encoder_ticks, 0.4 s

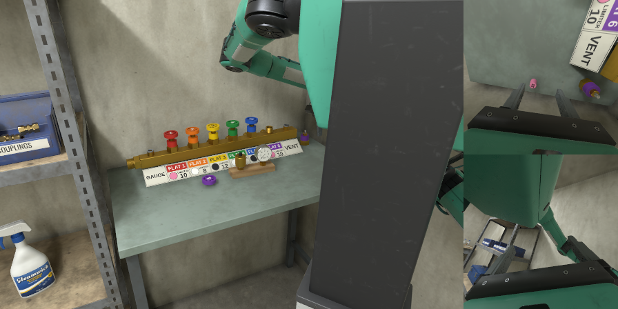R joints -39 1 -19 121 116 -88 49, 158 25 331, -13 79 60, 90 -16 41, 110. L joints 61 40 -89 82 68 -64 10, 620 244 93, 7 -6 -100, 60 80 0, 64. Torso joints 883. Base. Camera -581 -16 609, 77 45 -45, 49 -87 -2
1607,2060,1832,3423,3371,1049,2611,110,2741,2502,1032,2986,2827,1318,2158,64,883,0,0,2048

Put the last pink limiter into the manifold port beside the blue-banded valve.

1606,2060,1831,3422,3371,1049,2610,110,2718,2427,1017,2896,2814,1355,2156,64,883,0,0,2048
